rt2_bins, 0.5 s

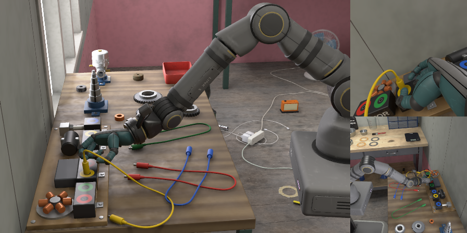R 650 202 66, 28 88 -39, 95 -32 -2, 12, tips 14 22 90, 14 57 92, 5 36 62. Camera 371 1163 645, 9 -90 -43, -100 -9 0

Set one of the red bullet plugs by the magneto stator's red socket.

0 117 114 134 87 106 169 205 127 126 128 127 130 128 128 128 128
